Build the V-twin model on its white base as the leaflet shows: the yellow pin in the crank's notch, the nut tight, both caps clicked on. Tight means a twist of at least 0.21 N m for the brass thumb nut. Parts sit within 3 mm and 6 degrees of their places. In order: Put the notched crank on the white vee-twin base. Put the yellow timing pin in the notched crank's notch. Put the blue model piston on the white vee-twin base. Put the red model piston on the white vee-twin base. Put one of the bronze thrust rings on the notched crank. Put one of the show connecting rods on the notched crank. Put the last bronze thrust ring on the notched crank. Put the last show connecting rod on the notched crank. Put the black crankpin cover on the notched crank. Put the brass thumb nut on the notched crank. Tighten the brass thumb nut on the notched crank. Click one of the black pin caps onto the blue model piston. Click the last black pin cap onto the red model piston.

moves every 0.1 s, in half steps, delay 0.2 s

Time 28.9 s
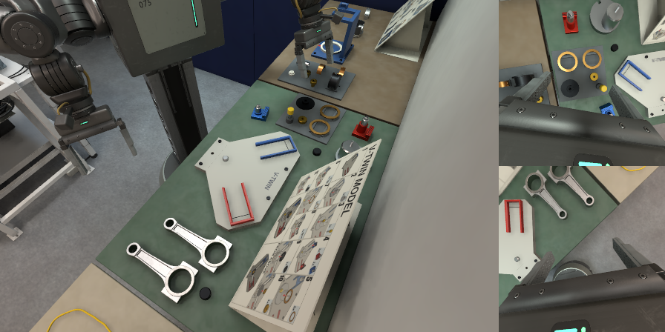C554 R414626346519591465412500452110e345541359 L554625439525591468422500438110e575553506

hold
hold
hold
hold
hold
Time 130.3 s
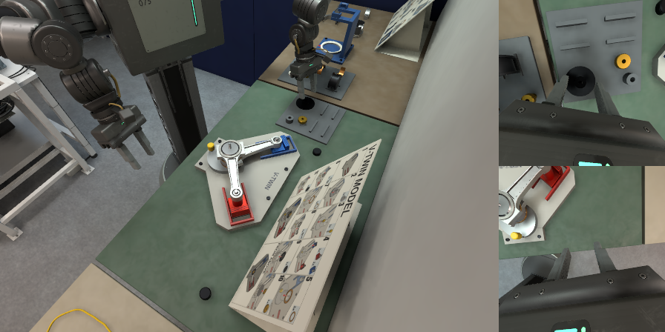C554 R430629351528593475454490412044e356546353 L553659449518596477421500438050e578564504

R463490493503538494500e478488513
R463490491503538494500e478488513
R465490493503538492500e478492511
R463490493501538492500
R465492493501536494500
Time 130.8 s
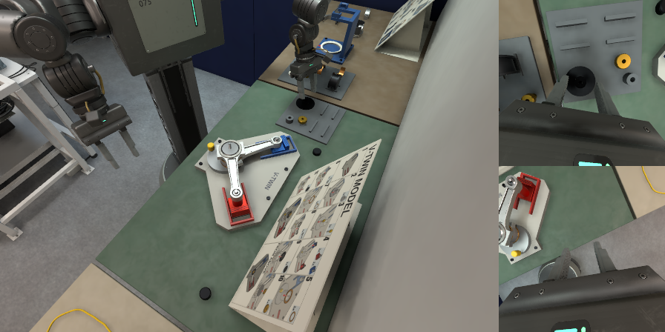C554 R422627349524592469428495430044e350544355 L553659449518596477421500438050e578564504

R471494494503528496500
R478494495503520496500
R488496496500512498500
hold
hold
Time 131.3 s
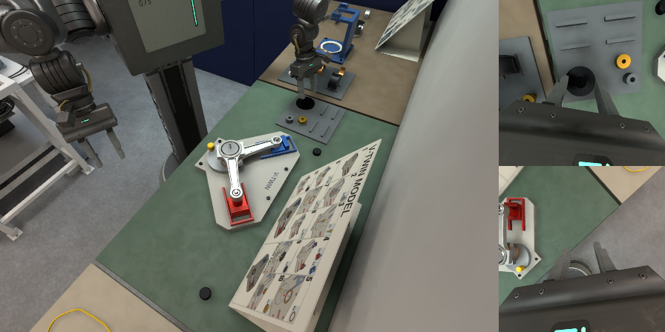C554 R414625347520591465413500451044e345544357 L553659449518596477421500438050e578564504

hold
hold
hold
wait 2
L500520500e504524499
L498540500e508548499
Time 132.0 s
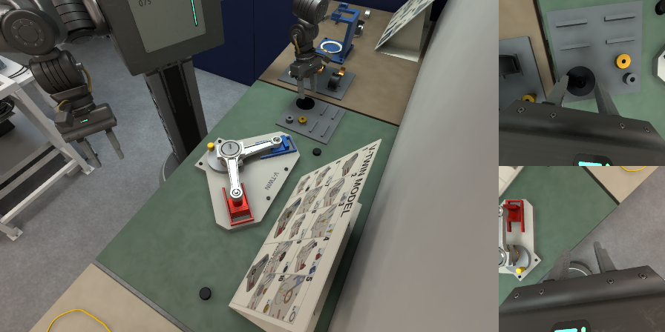C554 R414625347520591464412500452044e345544357 L553659449518596477421500438050e578564504

L500544500e506546497
L500536500e504530501
L500520500e502516500
Le500506498
hold
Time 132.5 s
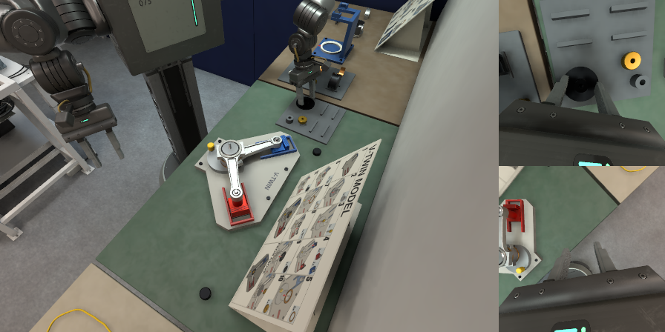C554 R414625347520591464412500452044e345544357 L553667449518596478421500438050e579573503

L498500500500500502460
L500500500500500502460
L500500502500500500460
L500500502500500500460
L500500500500500500467
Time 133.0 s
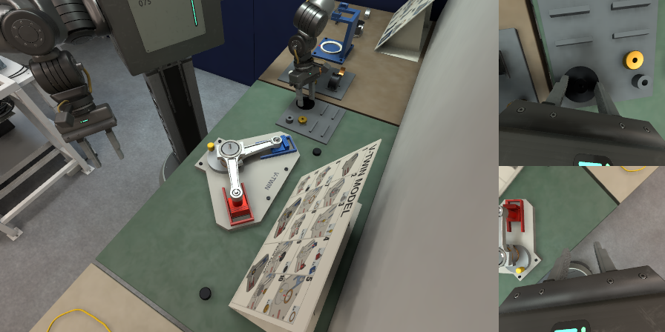C554 R414625347520591464412500452044e345544357 L553668449517596477421500438048e579573503

hold
hold
hold
L495476493500502500500
L484452484500504500500
L459448460500510500500
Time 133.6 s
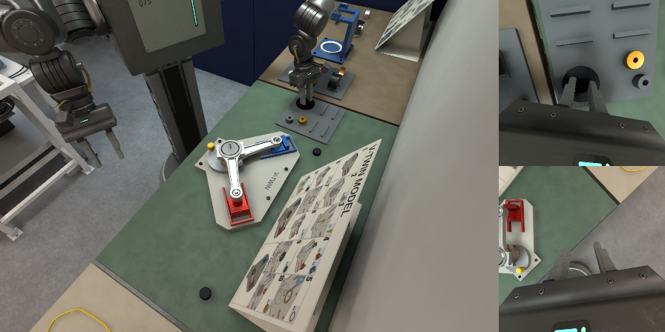C554 R414625347520591464412500452044e345544357 L553668449517596478421500438023e579574503

L436458437500516500500e475452402
L424466419500522500500
L424470419500522500500
L422470421500522500500
L424470421500522500500
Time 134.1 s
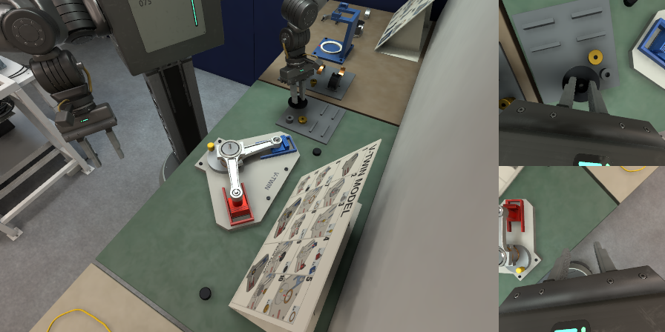C554 R414625347519591464412500452044e345544358 L541657437515596475415500447023e575563486

L422470421500522500500e443468410
L420470421500522500500e440468417
R500500500 L422470419500522500500e439474425
L422470421500522502500e442480436
L422470421498522502500e436482437
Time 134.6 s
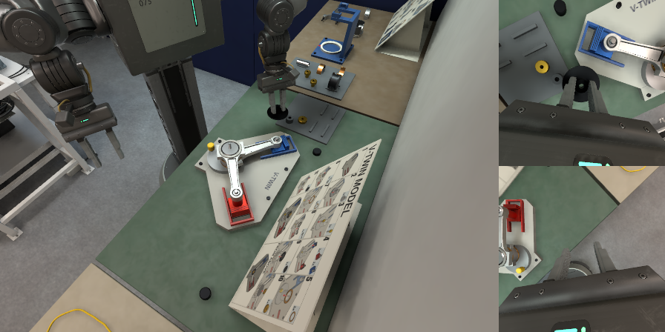C554 R414625347519591464412500452044e345543357 L521649415510596474406500466023e561555460

L424470421498522500500
L422470421498522500500
L422470421500522500500
L422470421500522500500
L427474426498520500500
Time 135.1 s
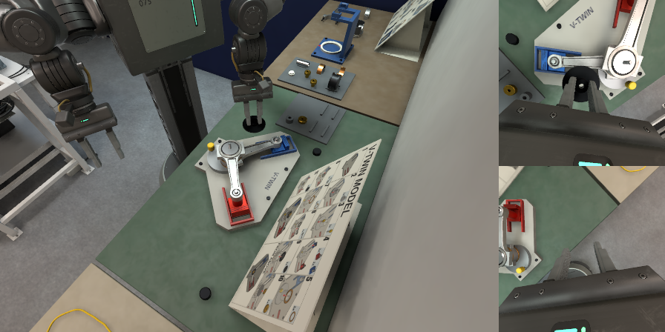C554 R414625347519591464412500452044e345543357 L500641394504596472401500485023e544550443

L447498447498514502500
L470520470498508502500
L488522486
L499510496500502500500e493502495
Le496496499
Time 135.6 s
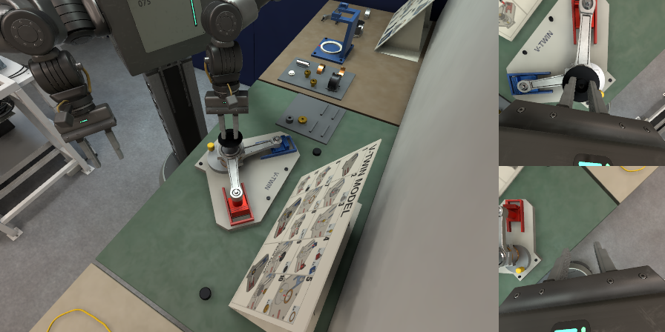C554 R414625347520591464412500452044e345543357 L484639377500596472400500500023e530551432

hold
hold
hold
hold
hold
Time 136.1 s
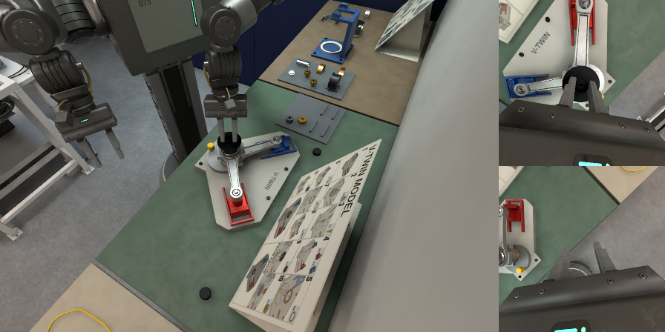C554 R414625347520591464412500452044e345543357 L484640377500596472400500501023e529552432

hold
L500508502
L500516502
L500520502
L500518502
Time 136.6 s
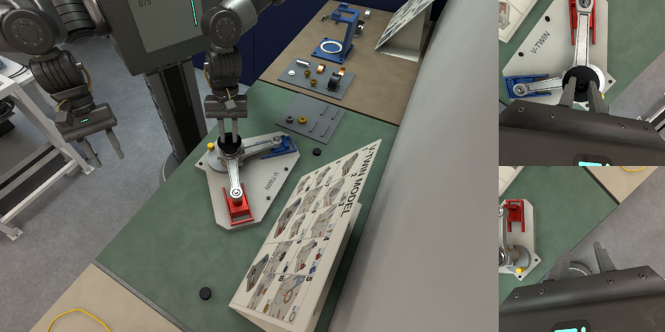C554 R414625347520591464412500452044e345543357 L484641377500596472400500501023e529552432

L500518502
L500518500
L500518500
L500518500
hold
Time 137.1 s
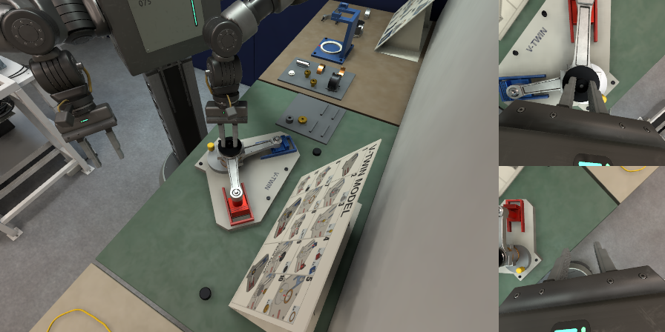C554 R414625347520591464412500452044e345543357 L484647377500596472400500501023e530556430

hold
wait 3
L500502500500500500516
hold
hold
R500500500
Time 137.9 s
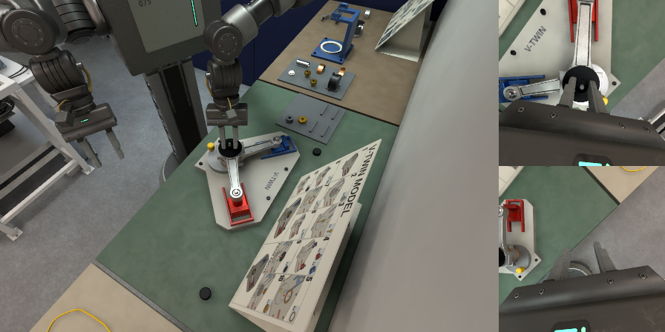C554 R414625347520591464412500452044e345543357 L484648377500596472400500501033e530557430

hold
hold
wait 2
L500478502
L505456505500498500511
L528456520502492500500
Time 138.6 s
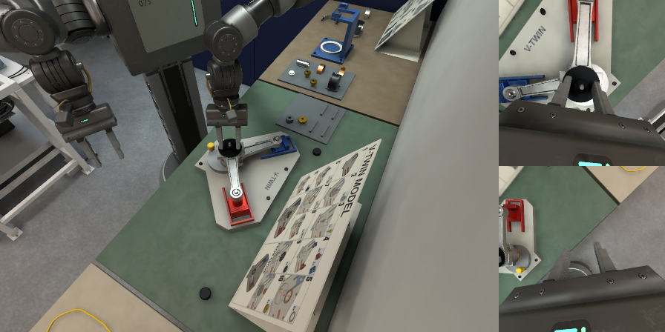C554 R414625347520591464412500452044e345543357 L484648377500596472400500501039e530557430

L551474539506484501500
L570498552510480503500e555490540
L583518559512478504500e561502542
L585528562512476504500
L582528563512476504500
